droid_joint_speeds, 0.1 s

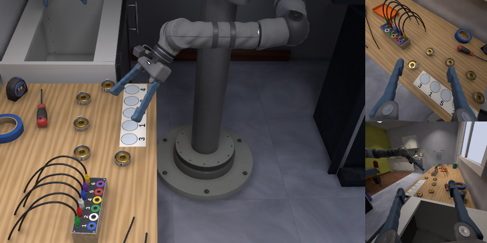R joints -10 44 29 104 -79 83 -96, 471 -379 224, 55 83 -7, 84 -54 10, 124. L joints 79 35 -82 88 -140 63 19, 738 110 159, 63 -28 -72, -41 -91 -1, 124. Camera 1475 758 983, -63 -39 -67, -55 83 4

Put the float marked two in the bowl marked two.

done
